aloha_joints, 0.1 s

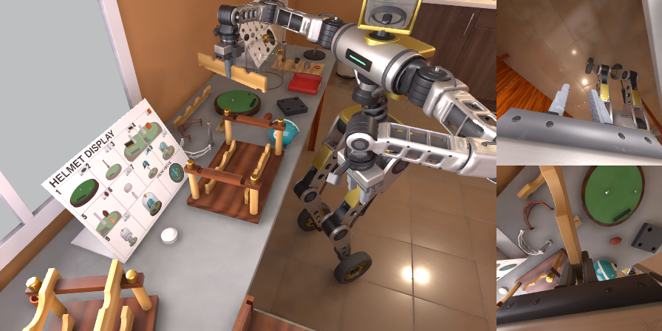R joints 98 69 -86 106 -84 100 104, 411 -332 250, 1 0 -100, -91 -41 -1, 12. L joints 89 75 -85 116 -79 105 -139, 323 332 199, -25 0 -97, -2 -100 0, 38. Torso joints 409. Base. Camera 806 711 785, -30 -68 -67, -91 41 0
[1.545, 1.310, -1.478, 2.026, -1.379, 1.828, -2.419, 0.34, 1.718, 1.196, -1.495, 1.851, -1.460, 1.752, 1.812, 0.11, 0.409, 0.000, 0.000, 0.000]

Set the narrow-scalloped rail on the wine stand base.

[1.546, 1.309, -1.477, 2.028, -1.378, 1.830, -2.417, 0.34, 1.717, 1.199, -1.495, 1.853, -1.460, 1.750, 1.811, 0.00, 0.409, -0.007, 0.000, 0.097]
